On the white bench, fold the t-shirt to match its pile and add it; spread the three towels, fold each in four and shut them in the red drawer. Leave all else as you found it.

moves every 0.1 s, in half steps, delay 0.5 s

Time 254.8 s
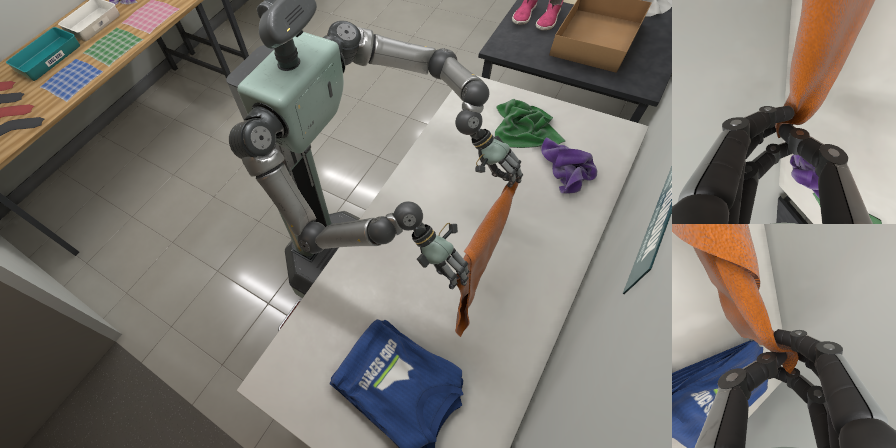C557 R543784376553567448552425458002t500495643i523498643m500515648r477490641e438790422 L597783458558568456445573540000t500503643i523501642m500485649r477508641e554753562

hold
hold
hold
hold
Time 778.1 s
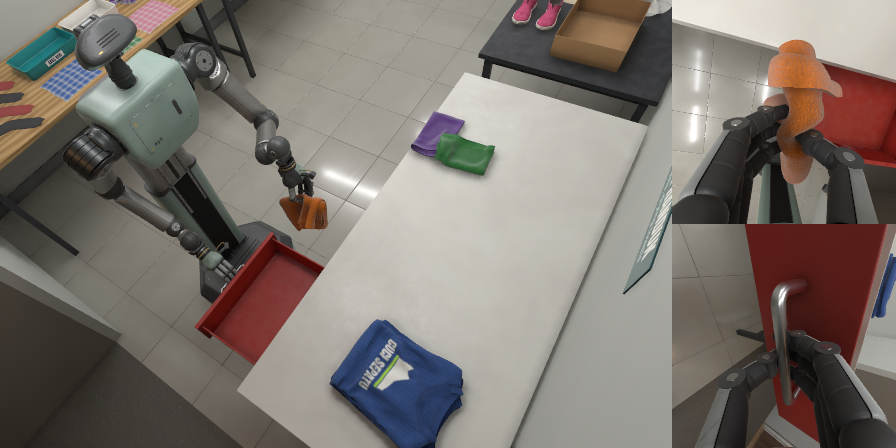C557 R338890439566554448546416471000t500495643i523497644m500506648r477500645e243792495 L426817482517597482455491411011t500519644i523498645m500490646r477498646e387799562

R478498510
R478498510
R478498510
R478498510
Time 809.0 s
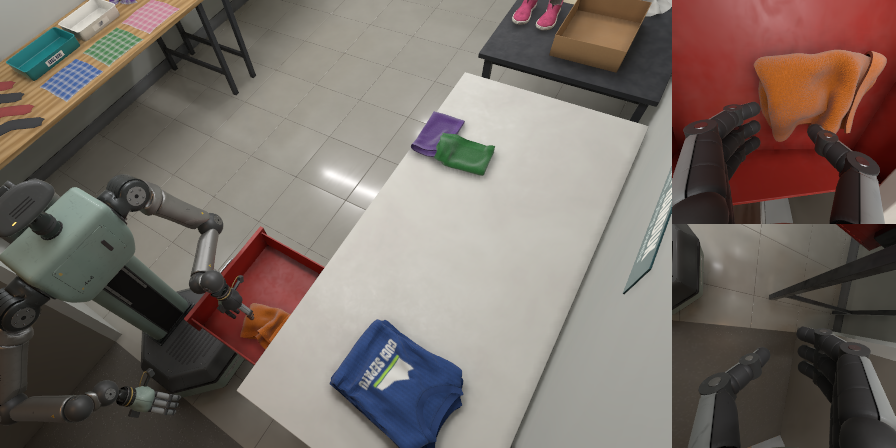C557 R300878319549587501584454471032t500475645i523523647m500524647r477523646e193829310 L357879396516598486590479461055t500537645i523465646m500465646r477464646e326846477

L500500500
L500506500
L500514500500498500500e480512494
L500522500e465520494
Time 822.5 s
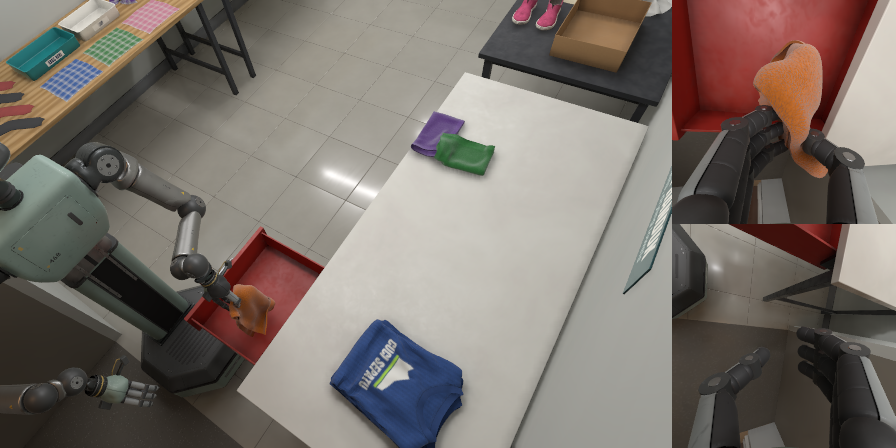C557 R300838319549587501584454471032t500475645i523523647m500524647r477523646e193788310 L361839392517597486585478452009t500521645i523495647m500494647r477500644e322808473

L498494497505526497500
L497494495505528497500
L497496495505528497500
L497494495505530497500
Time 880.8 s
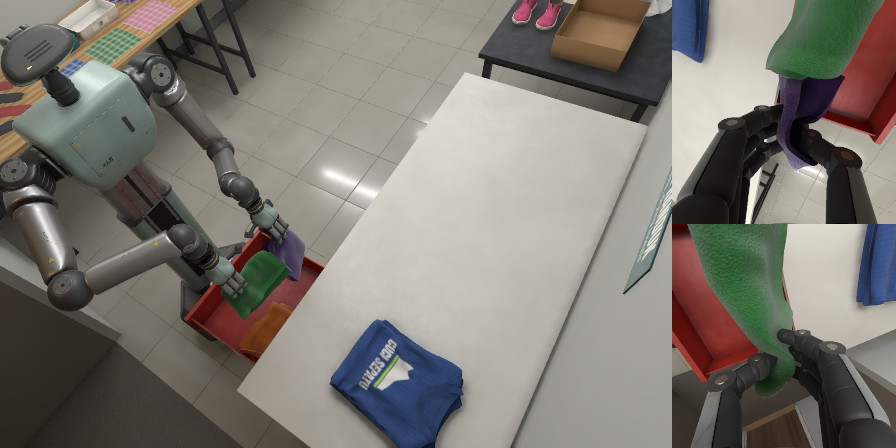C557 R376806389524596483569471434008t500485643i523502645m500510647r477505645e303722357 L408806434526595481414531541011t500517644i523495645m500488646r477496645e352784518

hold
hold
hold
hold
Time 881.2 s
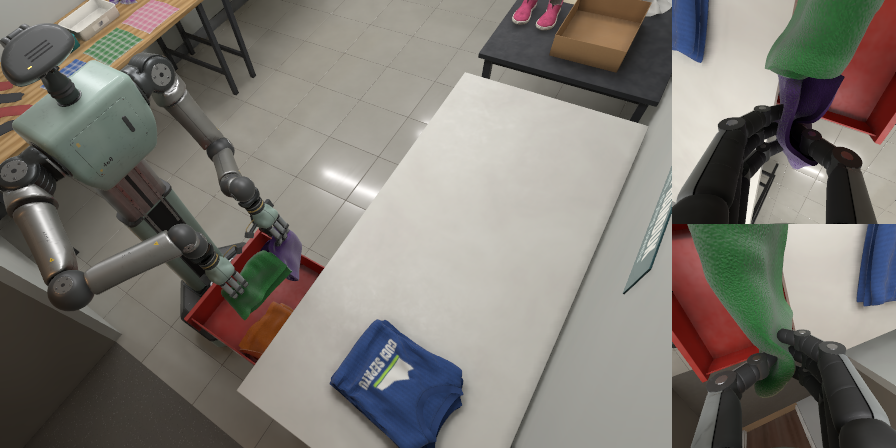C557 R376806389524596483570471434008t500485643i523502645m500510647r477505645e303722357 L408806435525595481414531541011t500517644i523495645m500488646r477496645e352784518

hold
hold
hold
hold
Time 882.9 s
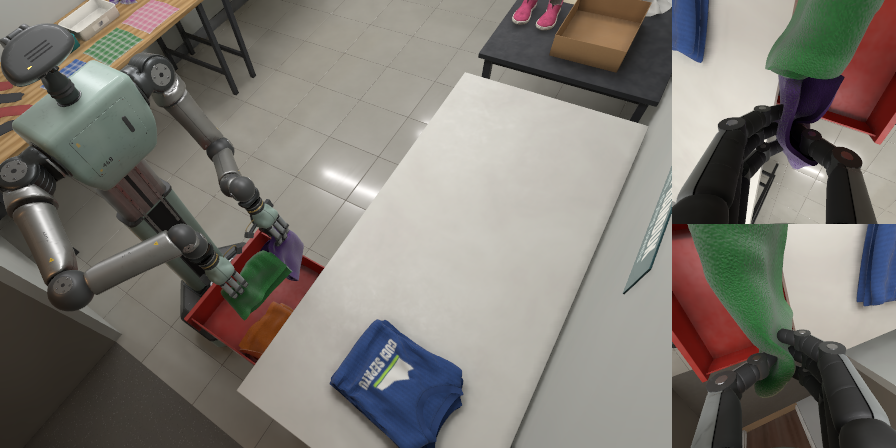C557 R376806389524596483570471434008t500485643i523502645m500510647r477505645e303722357 L408806435526595481414531541011t500517644i523495645m500488646r477496645e352784518

hold
R499498496500500500500 L499498496500502500500
R500498490500498500500 L500498490500506500500
R501498484500498500500 L503498486500508500500
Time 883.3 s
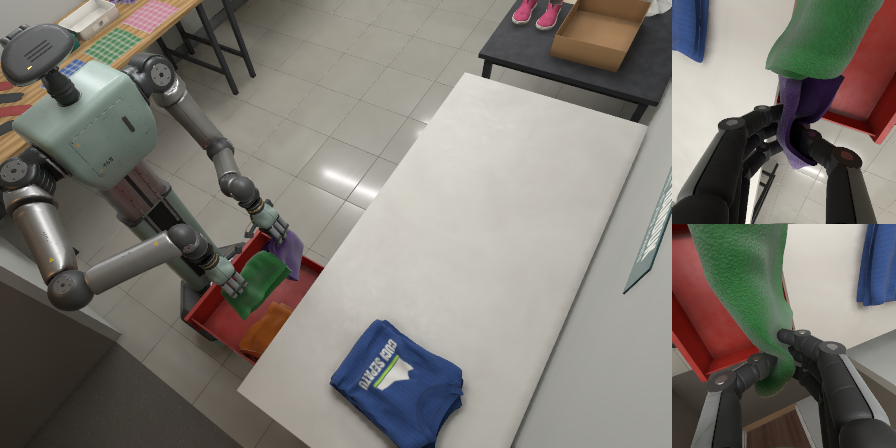C557 R376806389524596483570471434008t500485643i523502645m500510647r477505645e303722357 L408806435526595481414531541011t500517644i523495645m500488646r477496645e352784518

R501498480500496500500 L503498483500508500500
R502498479500496500500 L502498482500508500500
R504498478501496497500 L502498479501510502500
R502498479501496497500 L505498479501510502500
R501498477500496500500 L504498481500510500500
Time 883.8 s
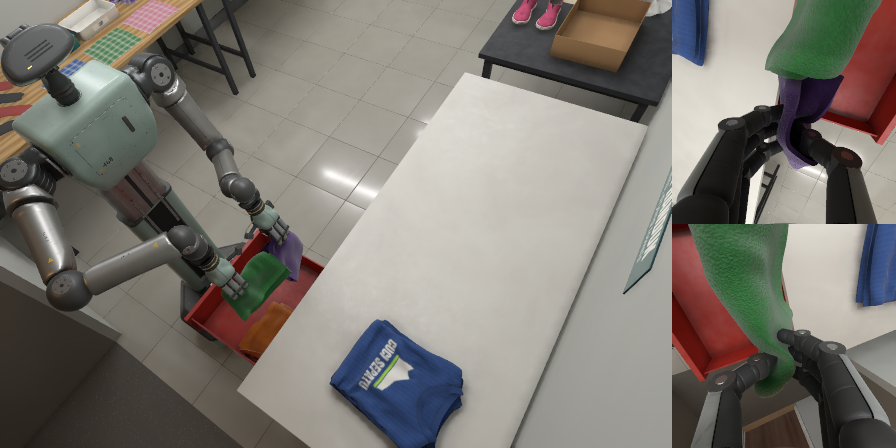C557 R377806386524596484571471436008t500484643i523502645m500510647r477505645e302721357 L409806432525595481416531544011t500517644i523495645m500488646r477496645e352784516

R502498479500496500500 L504498481500510500500
R504498481500496500500 L503496483500508500500
R501498484500496500500 L503498486500506500500
R502498489 L502498489500506500500
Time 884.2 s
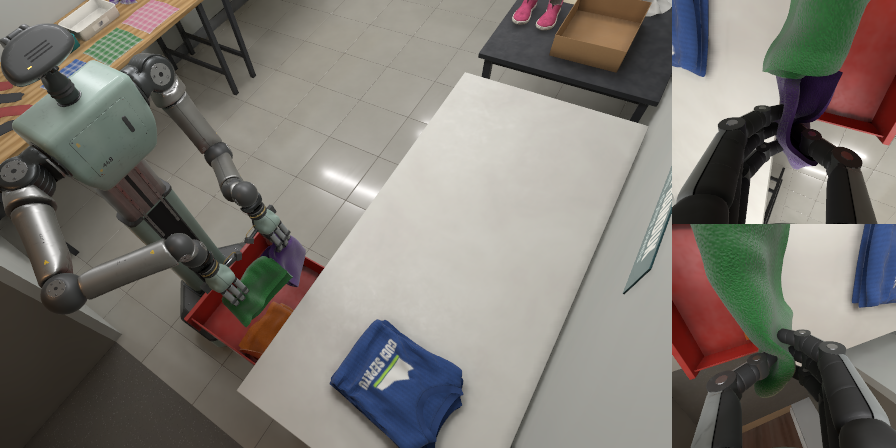C557 R378806381526595485573471438008t500484643i523502645m500510647r477505645e299721355 L410806427522595480419530550011t500517644i523495645m500488646r477496644e351783510

R499498496
hold
L499498503
hold
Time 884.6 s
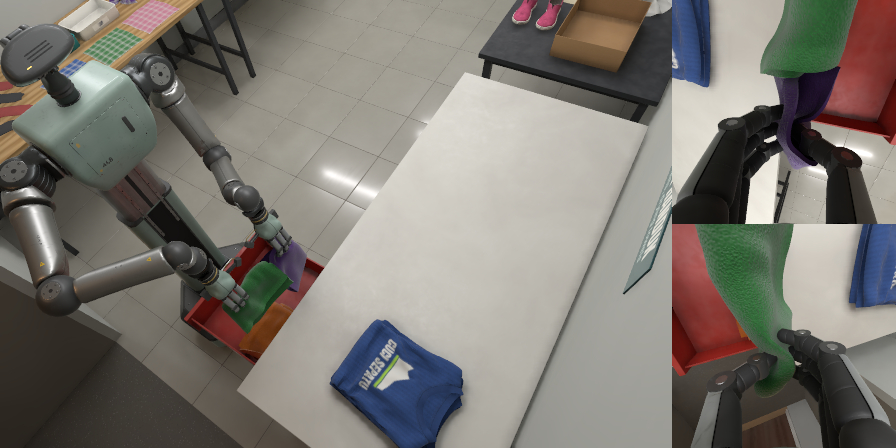C557 R379806377526596486575471440008t500484643i523502645m500510647r477505645e297721354 L411807423521595479421529554011t500517644i523495645m500488646r477496644e351783506

hold
hold
R499498503500498500500
R499500503 L499500503
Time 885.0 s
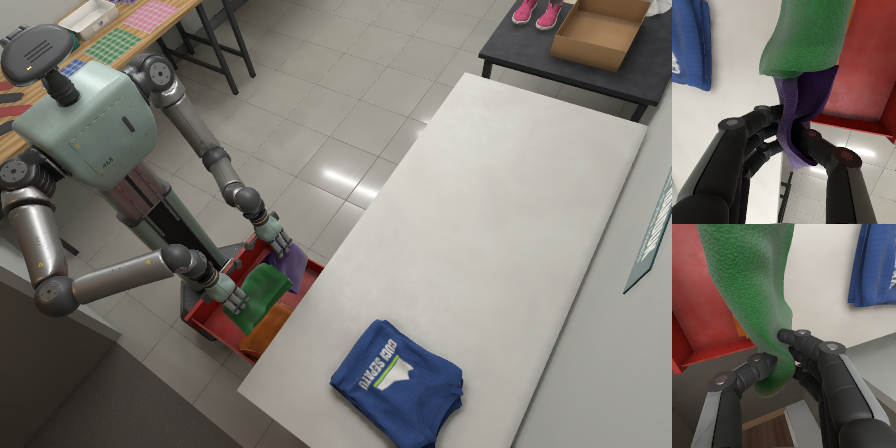C557 R379806376526595486575471440008t500484643i523502645m500510647r477505645e297720354 L411807423521595479422529555011t500517644i523495645m500488646r477496644e351782505

R498508501e504508502 L498508504e502508496
R498522501e504522502 L498522504e502524496
R499534503e504536502 L499536503e502536496
R499546503e504546502 L498546501e499542496
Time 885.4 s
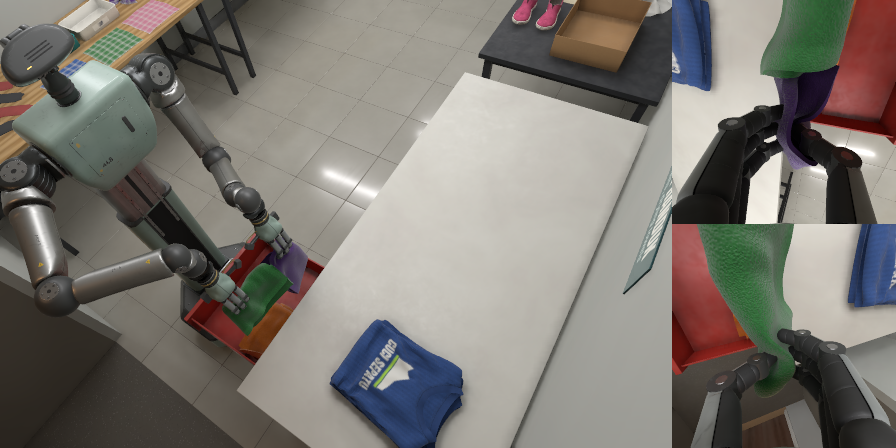C557 R379806376526596486575471441008t500484643i523502645m500510647r477505645e297720354 L411807422521595479422529555011t500517644i523495645m500488646r477496644e351782505

R499550503e502548503 L498548501e498542497
R498544501e502546503 L499544503e498542497
R498538501e503542501 L499540503e499540496
R497538502e503544501 L498540504e499542496
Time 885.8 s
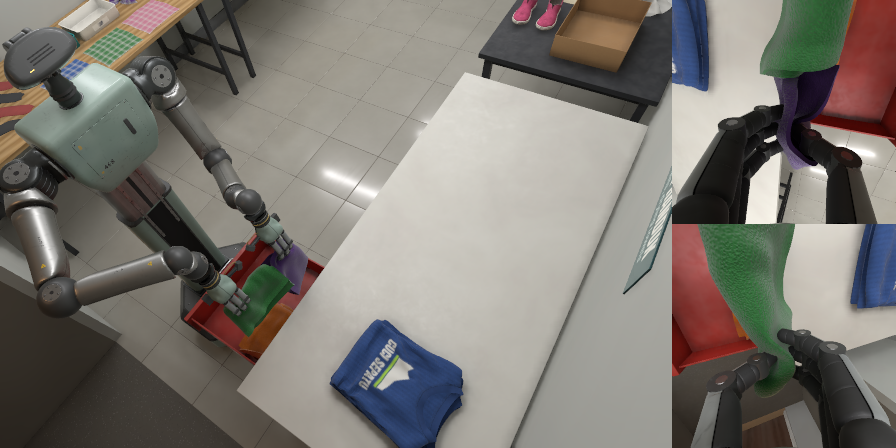C557 R379813376526596486575471441008t500484643i523502645m500510647r477505645e297725354 L411813423521595479422529555011t500517644i523495645m500488646r477496644e351787505

R498540504e504544502 L497540502e499540496
R499538503e504542502 L499538503e501540494
R499540503e504542502 L499540503e501540494
R498536501e503540501 L499536503e502540496
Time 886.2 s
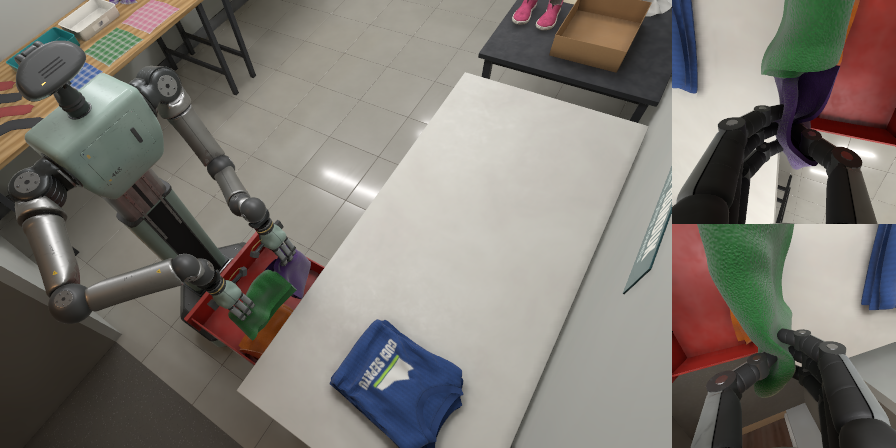C557 R379822376526596486575471441008t500484643i523502645m500510647r477505645e297735354 L411822423521595479422529555011t500517644i523495645m500488646r477496644e351796505

R498536501e503542501 L498538501e502540496
R498530501e503538501 L498530501e504538495
R498520504e503528501 L499520503e504530495
L499504503e504514495
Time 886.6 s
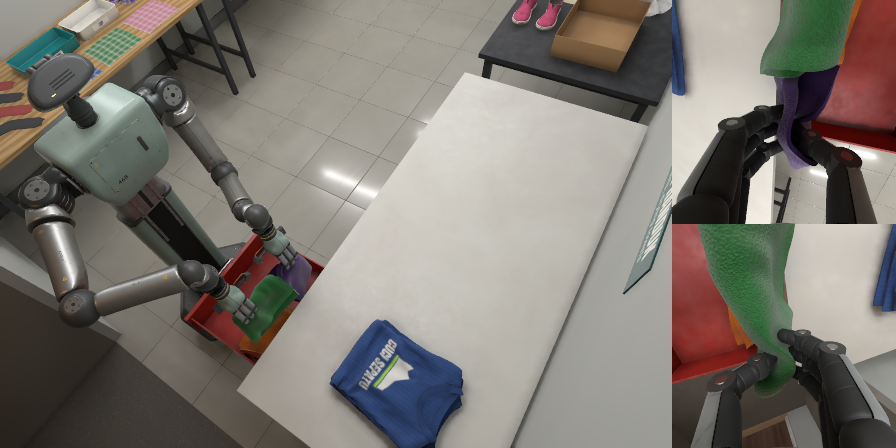C557 R379832376526596486575471441008t500484643i523502645m500510647r477505645e297744354 L411832423521595479422529555011t500517644i523495645m500488646r477496644e351805505

R499498503 Le501500494
hold
hold
hold
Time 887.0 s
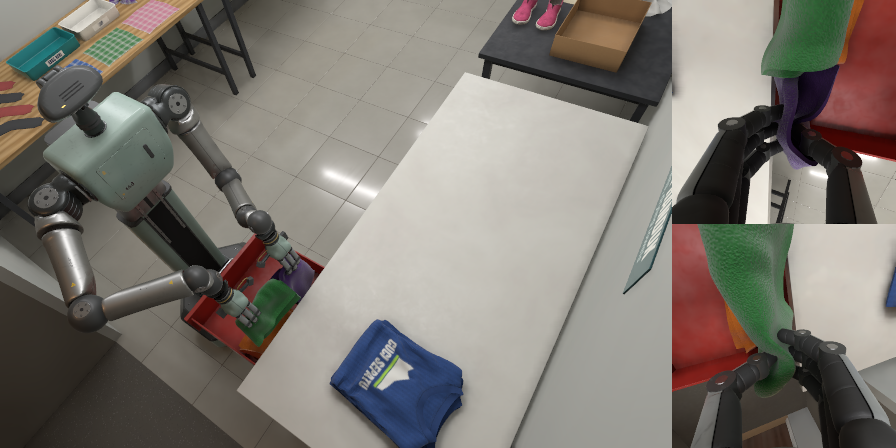C557 R379838376526596486575471441008t500484643i523502645m500510647r477505645e297752354 L411838423521595479422529555011t500517644i523495645m500488646r477496644e351814505

hold
hold
hold
hold
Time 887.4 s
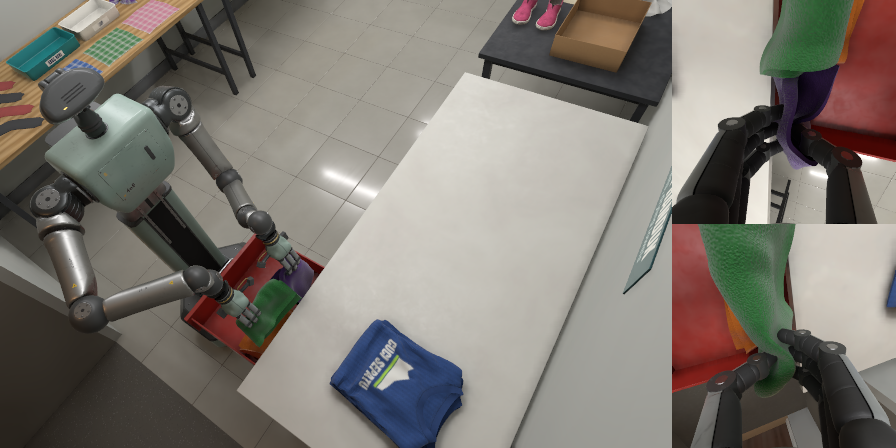C557 R379838376526596486575471441008t500484643i523502645m500510647r477505645e297752354 L411838423521595479422529555011t500517644i523495645m500488646r477496644e351814505

hold
hold
hold
hold
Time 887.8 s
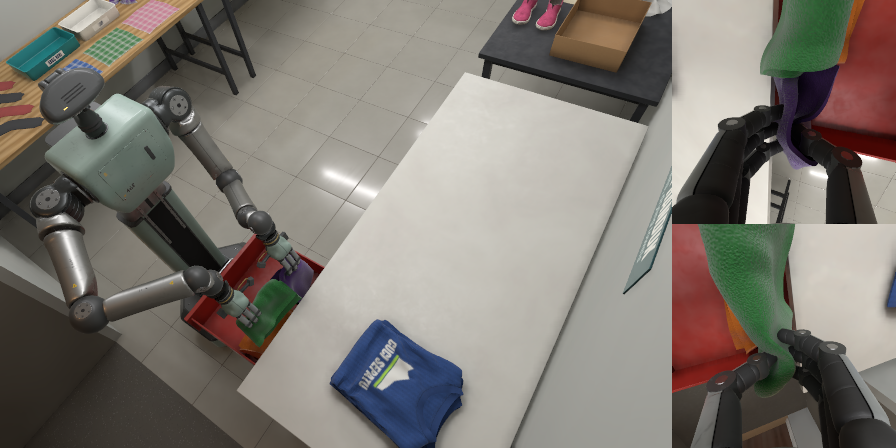C557 R379838376526596486575471441008t500484643i523502645m500510647r477505645e297752354 L411838423521595479422529555011t500517644i523495645m500488646r477496644e351814505

hold
hold
R497506502 L498508504
R497516502 L496518505
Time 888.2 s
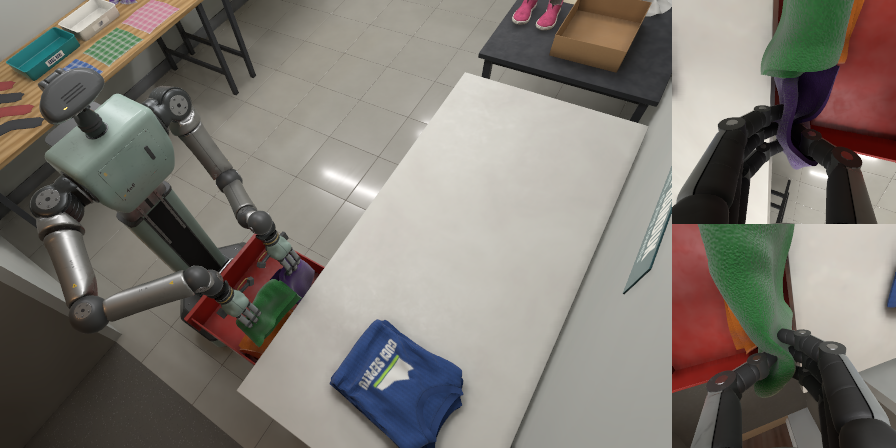C557 R379838376526596486575471441008t500484643i523502645m500510647r477505645e297752354 L411838423521595479422529555011t500517644i523495645m500488646r477496644e351814505

R495524503500502500500 L493524505
R495526506 L493526505502502499500
R491528508 L493528507
R490528510 L490528510
R485528513501500502500 L485528513501502502500
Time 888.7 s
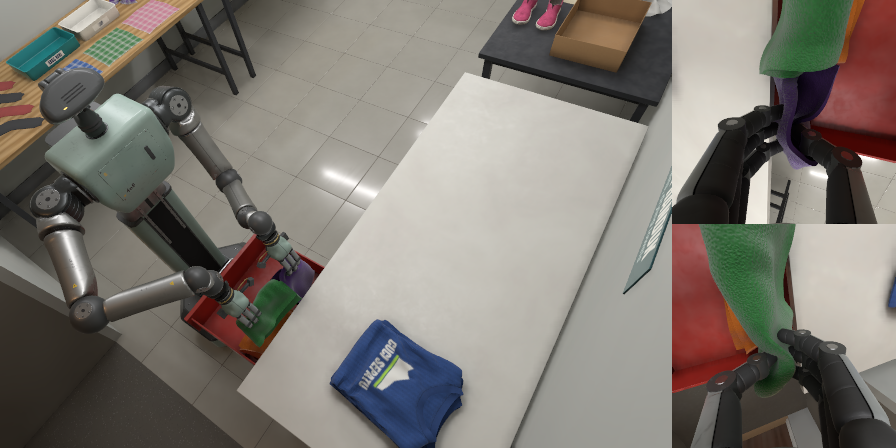C557 R379840376526596486575471441008t500484643i523502645m500510647r477505645e297753354 L411840423521595479422529555011t500517644i523495645m500488646r477496644e351814506

R481528515 L481528518
R476530519501500502500 L478528520501500502500
R474528523502500503500 L474528523502500503500
R473526524 L474526523
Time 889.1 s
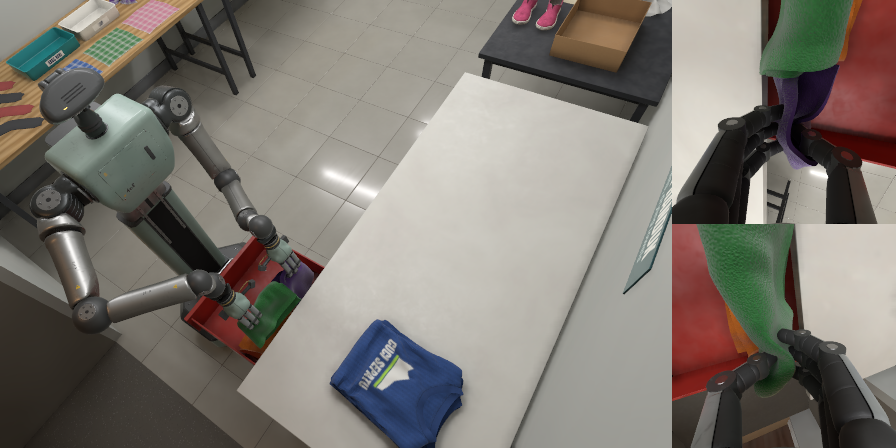C557 R377847378526596486575471441008t500484643i523502645m500510647r477505645e296756355 L409847424521596480422529556011t500517644i523495645m500488646r477496644e348815508

R475526524502500503500 L474528523502500503500
R474526523502500503500 L474526523502500503500
R474526523502500503500e499510503 L475526524502502503500
R474524523502500503500 L475524524502502503500
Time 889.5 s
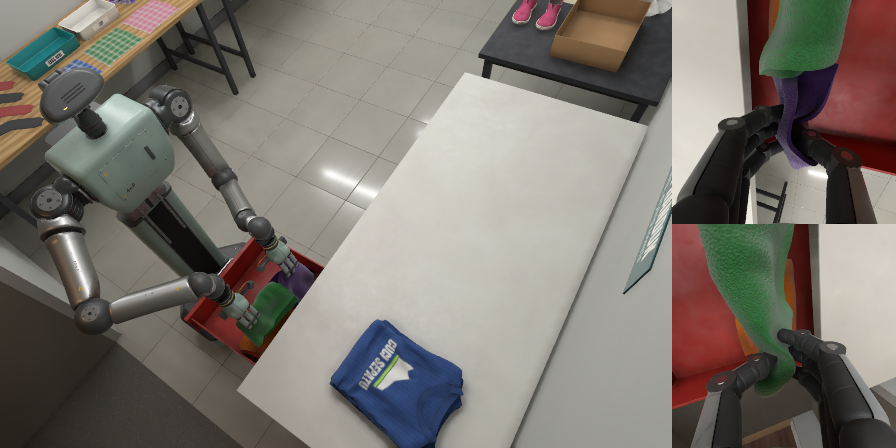C557 R372854382524596488576474440008t500484643i523502645m500510647r477505645e295760355 L404854428519596481422526556011t500517644i523495645m500488646r477496644e344817512

R476522521502500503500 L474522523502500503500
R476522521502502503500 L476522521502500503500
R478520520504502502500 L478520520502500503500m500513495
R479516519504500502500 L479516519502500503500
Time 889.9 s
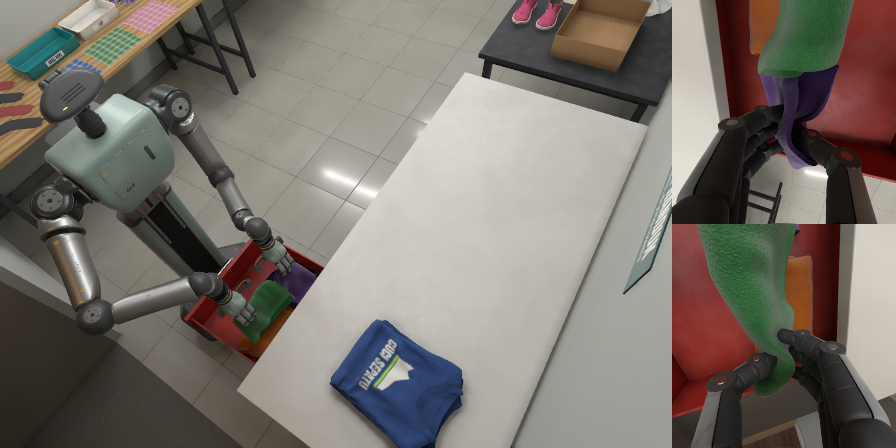C557 R367859386522597489576476440008t500484643i523502645m500510647r477505645e294763356 L399859432517597482421524557011t500517644i523495645m500488646r477496644e339819516

R480514516 L481512515502500503500
R481512515501500502500 L481512515
R486508512501500502500 L485510513
R491504508 L491506508
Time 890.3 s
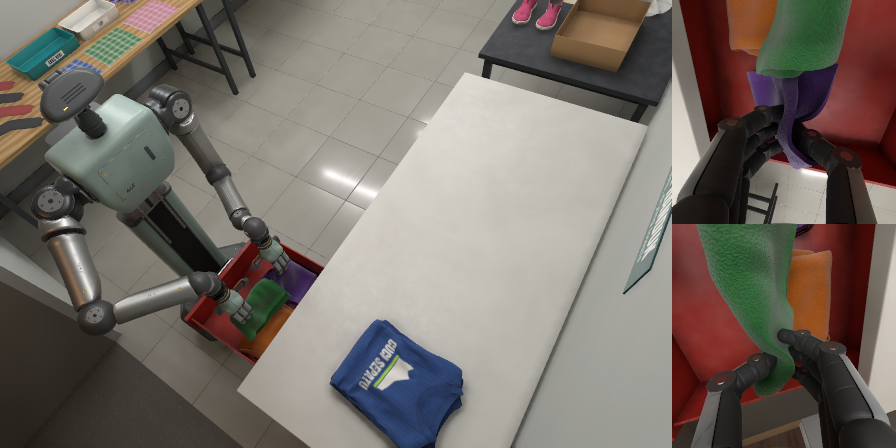C557 R361865390519598491576479439008t500484643i523502645m500510647r477505645e292766356 L393865437514598484420521557011t500517644i523495645m500488646r477496644e336820520

hold
hold
hold
hold
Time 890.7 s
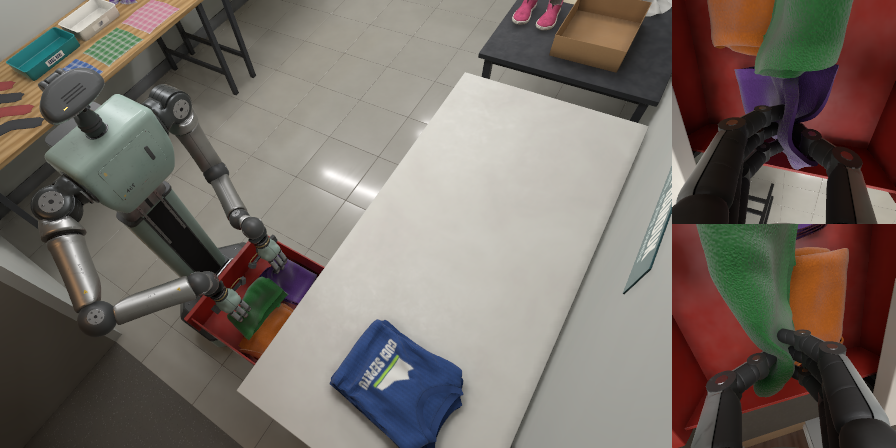C557 R358867393519598492577481439008t500484643i523502645m500510647r477505645e291768357 L390867440513598485420520557011t500517644i523495645m500488646r477496644e333820523

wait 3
R493502505501500502500 L495502506499500503500
R490508510 L490506510501500504500
R486512512502500503500 L486510512502502503500
R485514513502500503500 L485514513502502503500
R483516514503500505500 L481518515503500505500
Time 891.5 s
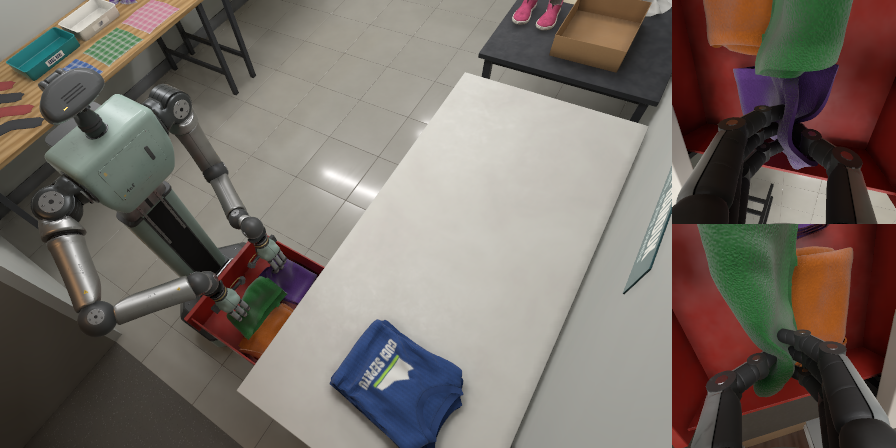C557 R358868393518598492577481439008t500484643i523502645m500510647r477505645e291768357 L390868440513598485420519557011t500517644i523495645m500488646r477496644e333820523

R480518516503500505500i500491496 L478518518503500505500
R476522519503500505500e501508504 L476520519503500505500
R475524520503500505500 L476522519503500505500
R478522520503500505500t500520490 L475524520505500507500
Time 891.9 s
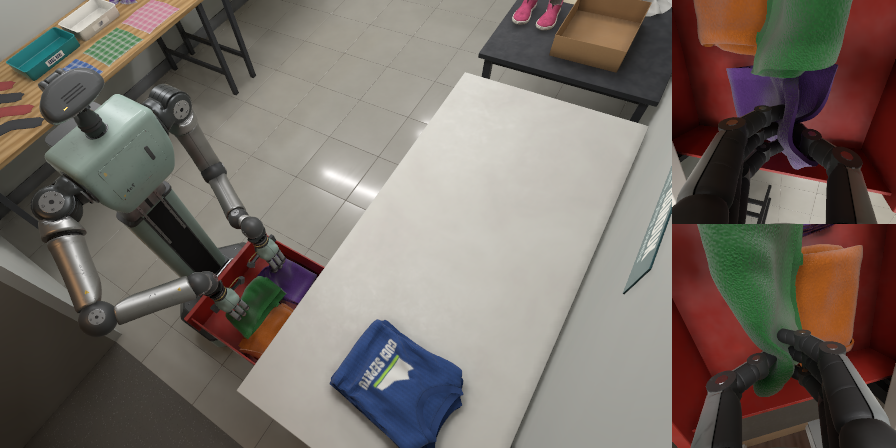C557 R355871396516599494577484439008t500484643i523502645m500510647r477505645e291770357 L387871442510599486420516557011t500517644i523495645m500488646r477496644e330821524

R476524521505500507500m500486494 L476524521505500507500
R475526520506500505500 L476524521505500507500
R473528521506500505500 L474526523506500508500
R476524519505500507500 L478524520506500508500
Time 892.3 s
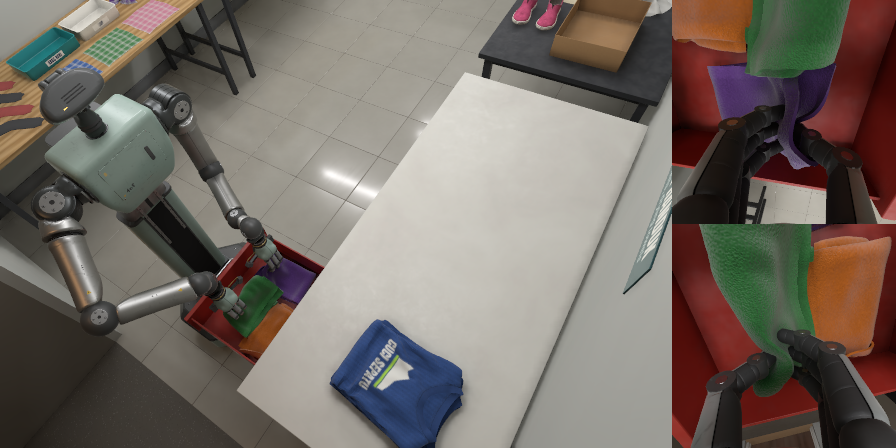C557 R351875399513599496578488439008t500484644i523502645m500510647r477504645e290772358 L383875446507599489419512557011t500517644i523496645m500488646r477496644e327821526

R476524519506500508500 L478526520505500507500
R480522516505502507500 L479524519505500507500
R481522518505502507500 L480520516505500507500
R481520518505500507500 L481518515505500507500
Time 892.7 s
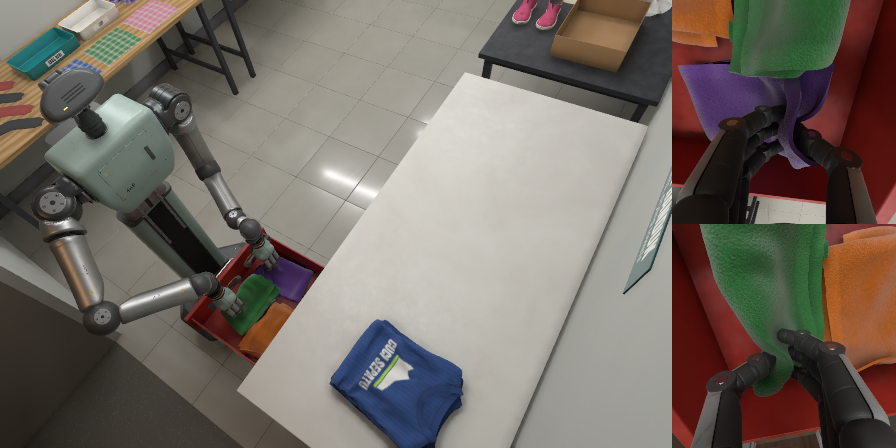C557 R345882404508600500579494438008t500484644i523502645m500510646r477504645e289776360 L377882451501600493418505558011t500517644i523496645m500488646r477496644e323821527

R485516513505500504500 L485516513503500505500
R486514512505500504500 L487514513502500503500
R488510508e505502504 L490512510502500503500
R495504506 L495506506
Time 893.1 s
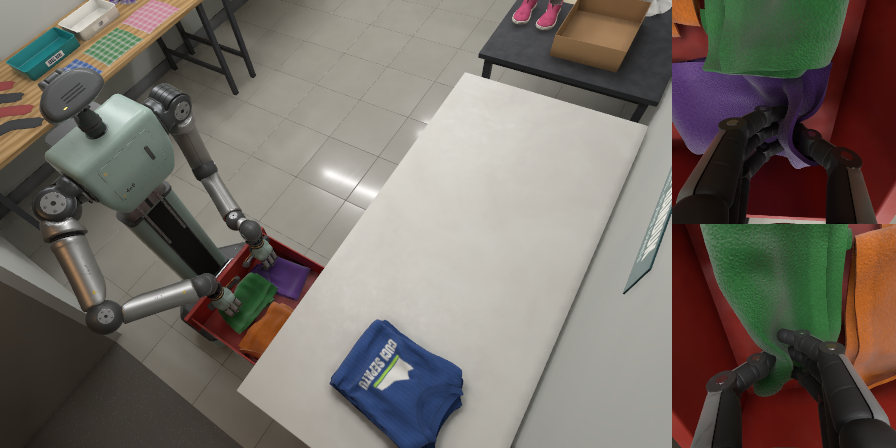C557 R341887407503600503578500438008t500484644i523502645m500510646r477504645e289779362 L373886454497600496418500558011t500517644i523496645m500488646r477496644e320820528

hold
hold
hold
hold
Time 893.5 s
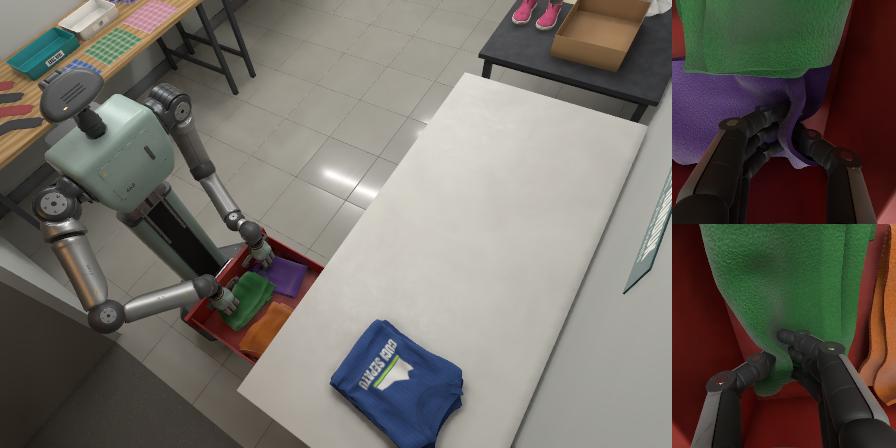C557 R338890409501600506578504438008t500484644i523502645m500509646r477504645e289781363 L370890456494600498418496557011t500517644i523496644m500488646r477496644e319820528

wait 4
R499500498499500503500 L499500498
R498500494 L499502496501502502500
R500502493501500502500 L500502493
R500502490502500503500 L500502490501500502500
R500502490 L500502490
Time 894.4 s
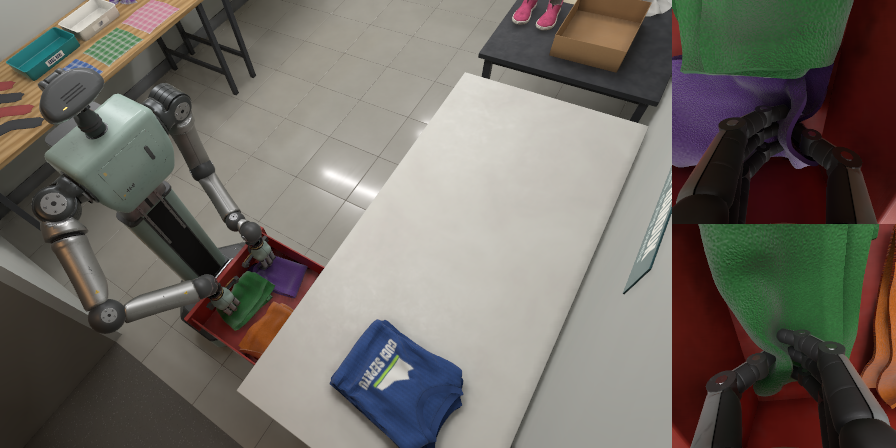C557 R338890409500600506578504438008t500484644i523502645m500509646r477504645e289781363 L370890456494600498418496557011t500517644i523496644m500488646r477496644e319820528

R500502490501500502500 L500502490501500502500
R499502491501500502500 L502502492499500503500
R498500494501500502500 L500502493
R499500498501500502500 L499502498501500502500
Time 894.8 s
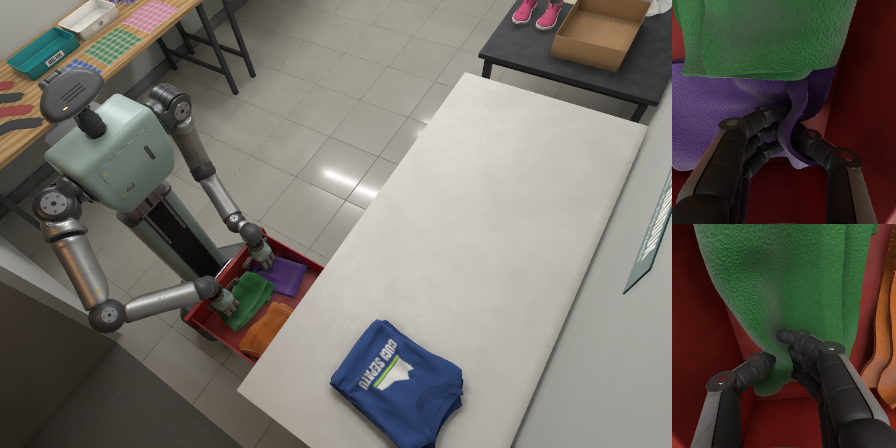C557 R338891407498600507578506438008t500484644i523501645m500509646r477504645e289780363 L370891454493600499419495558011t500517644i523496644m500488646r477496644e320820526

L498500501
hold
R498498501
hold
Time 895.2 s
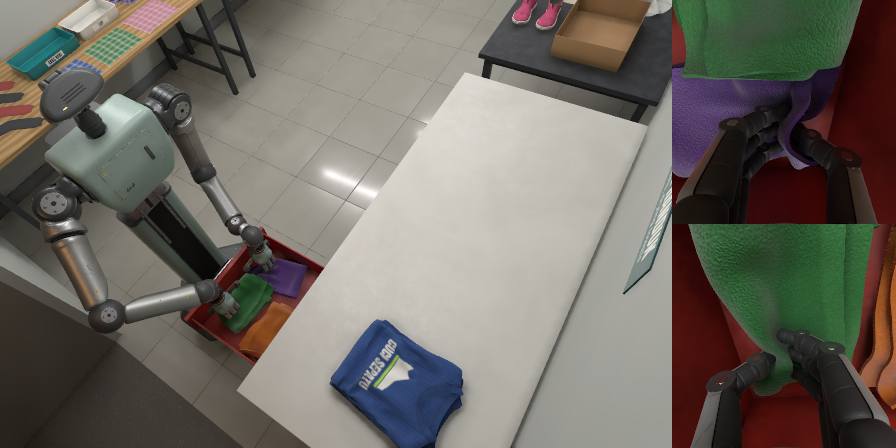C557 R338892405498600508578507438008t500484644i523501645m500509646r477504645e289780363 L370891453491600499419494558011t500517644i523496644m500488646r477496644e320820523

hold
Rt500517492i500495497m500490496r500495498 Lt500482492i500504498m500510497r500505498
R498498501501500502500t500503498i500510501m500504499r500509501 L499498503501500502500t500496497i500490501m500497499r500491501
R497498502502500503500t500487501i500523502m500519500r500525502 L498498504502500503500t500513500i500475502m500482501r500475502
R497496502502500503500t500480501i500529501m500518500r500522501 L497496502502500503500t500519501i500478502m500479501r500478502
R498496504504500502500t500478501i500526501m500522500r500522501 L497496502502500503500t500521501i500478501m500480500r500478501
R498496504504500502500t500486501m500513500r500514500 Lt500514501i500486500m500489500r500486500
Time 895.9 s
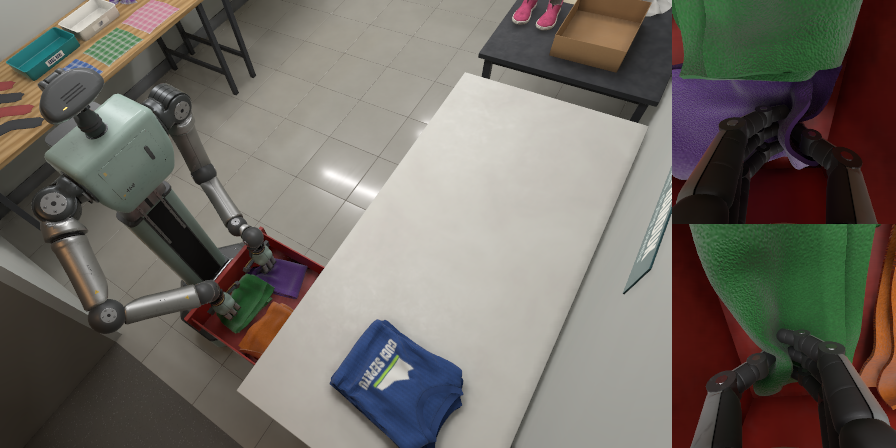C557 R338892405497600508578507438008t500484644i523501645m500510646r477504645e289780363 L370892452491600500419493558011t500517644i523496644m500488646r477496644e321820523

R495496503502500503500t500494500m500507500r500508500 L498498504502500503500t500506500i500492500m500496500
R496494505502500503500t500499500i500502500 L496496505502500503500t500501500r500496500
R496494505502500503500 L495494503502500503500r500499500
R493496505502500503500t500501500 L493496505503500505500
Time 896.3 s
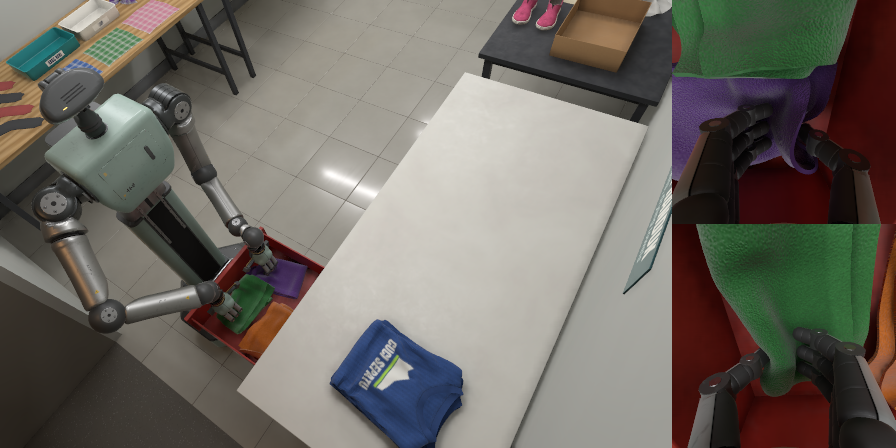C557 R337891406495599511578511439047t500466645i523530647m500531647r477529647e290780363 L370891453488599501419490557049t500534645i523471647m500467647r477471647e321820522

R492496506503500505500 L492496506503500505500
R492494506503500505500 L493494507503500505500
R495492506503500505500 L493494507503500505500
R495492506503500505500 L495492506503500505500
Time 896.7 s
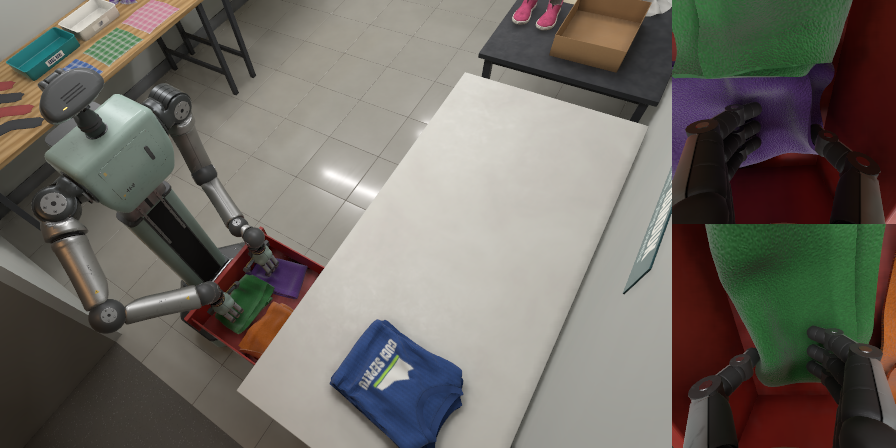C557 R336890406493599512578514439054t500463645i523534647m500535646r477534646e290780363 L369890453486599503419487557054t500537645i523466647m500465647r477465646e322820522

R496492505503500505500 L495490503503500505500
R495488503 L497488502
R497484502 L497484502501500502500
R497478502 L496480505
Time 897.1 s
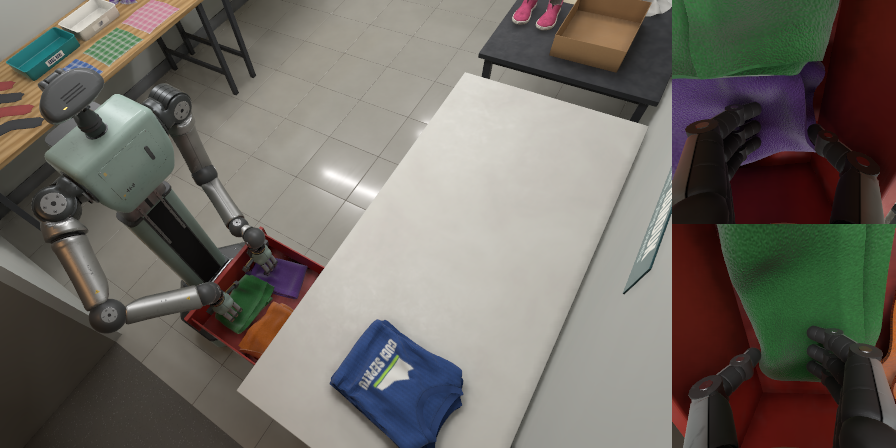C557 R335889407489598515577518439053t500464645i523534647m500535646r477534646e290780363 L367890455482598506420482557054t500537645i523466647m500465647r477465646e322820521

R497472502 L498474504
R498470501 L498470504
R499468503 L499466503499500498500
R499466503499500498500e499480488 L499466503498500497500
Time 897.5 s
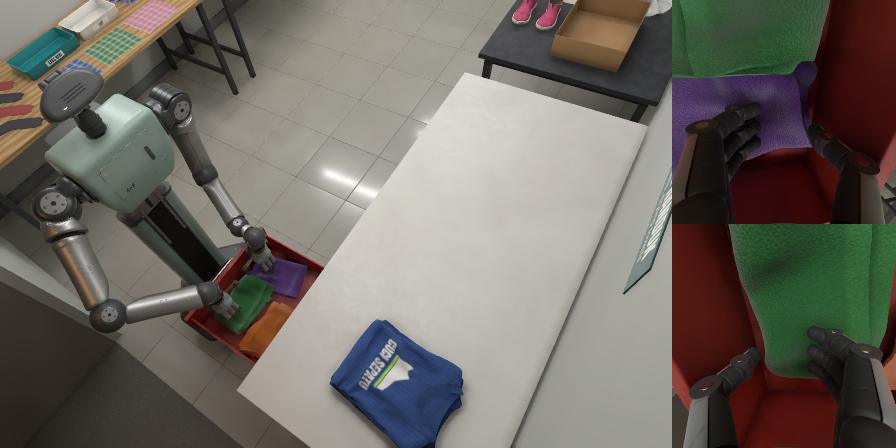C557 R334887408487598516577520439053t500464645i523534647m500535646r477534646e291779362 L367887455480598507420479556054t500537645i523466647m500465647r477465646e323820521

R500462500497500495500 L501464502497500495500
R502460499494500492500 L503462501495500493500
R503458498494500492500 L504460499494500492500
R507458495493500493500 L505458497494500492500
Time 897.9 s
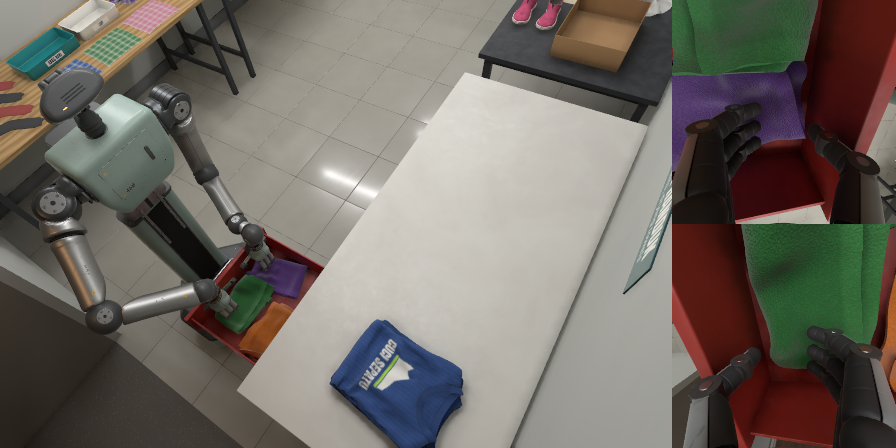C557 R334880408487598516577520439053t500464645i523534647m500535646r477534646e290777361 L367880455481598507420481557054t500537645i523466647m500465647r477465646e324820523

R507456495494500495500 L508456497495500493500
R507458495495500493500 L509458496494500495500
R503474498 L506474498
hold
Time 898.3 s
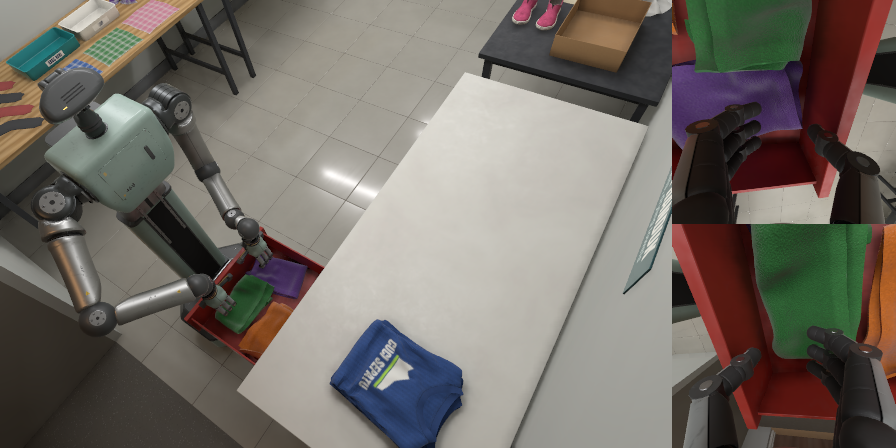C557 R335872407493599512578513439053t500464645i523534647m500535646r477534646e288772357 L368872455487599503419487557054t500537645i523466647m500465647r477465646e325820527

R499498503 L498498501
hold
hold
hold
